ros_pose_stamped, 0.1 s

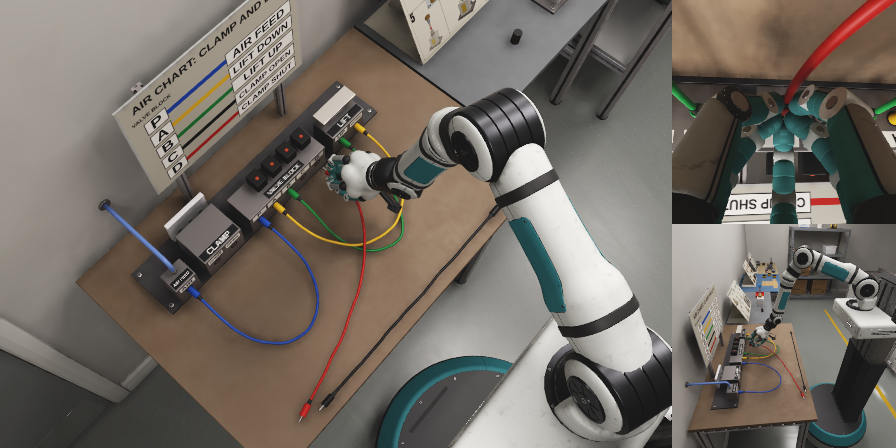R 681 -138 909, 66 7 -75, 55 64 54, 7, tips 0 -13 147, 16 -2 147, 5 7 145, -8 10 146, -9 -3 145. Base. Camera 240 367 2264, 25 -28 -93, -75 -66 0
pose: {position: {x: 0.6813, y: -0.1376, z: 0.9087}, orientation: {x: 0.383, y: 0.854, z: 0.177, w: 0.304}}
gripper: {position: 0.0070}
thumb: {thumb_x: 0.0000, thumb_y: -0.0132, thumb_z: 0.1469}
index: {index_x: 0.0155, index_y: -0.0015, index_z: 0.1471}
middle: {middle_x: 0.0049, middle_y: 0.0067, middle_z: 0.1448}
ring: {ring_x: -0.0078, ring_y: 0.0103, ring_z: 0.1457}
little: {little_x: -0.0086, little_y: -0.0029, little_z: 0.1454}
base: {forward: 0.0000, left: 0.0000, turn_left: 0.000}

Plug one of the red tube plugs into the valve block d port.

pose: {position: {x: 0.6872, y: -0.1379, z: 0.9098}, orientation: {x: 0.383, y: 0.854, z: 0.177, w: 0.305}}
gripper: {position: 0.0046}
thumb: {thumb_x: 0.0000, thumb_y: -0.0097, thumb_z: 0.1453}
index: {index_x: 0.0105, index_y: -0.0036, index_z: 0.1451}
middle: {middle_x: 0.0049, middle_y: 0.0077, middle_z: 0.1449}
ring: {ring_x: -0.0068, ring_y: 0.0088, ring_z: 0.1452}
little: {little_x: -0.0091, little_y: -0.0024, little_z: 0.1453}
base: {forward: 0.0001, left: 0.0000, turn_left: 0.000}
